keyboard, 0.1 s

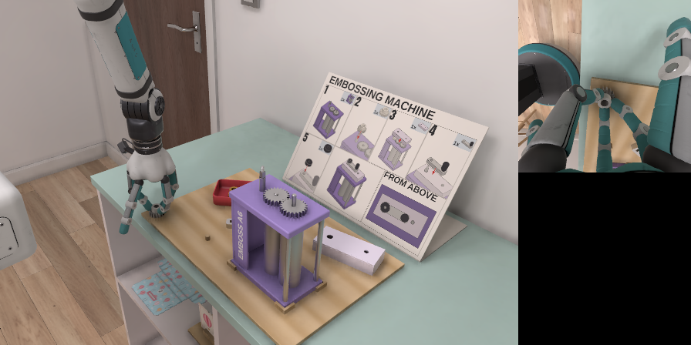R -233 619 876, 0 100 0, 100 0 -9, 18, tips 0 -15 147, 111 -36 131, 10 14 147, -11 14 147, -110 -36 131. Base. Camera 653, 0 52 86, 100 -1 0

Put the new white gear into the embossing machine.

> r3 x16 index -2 1 1 little 2 1 2
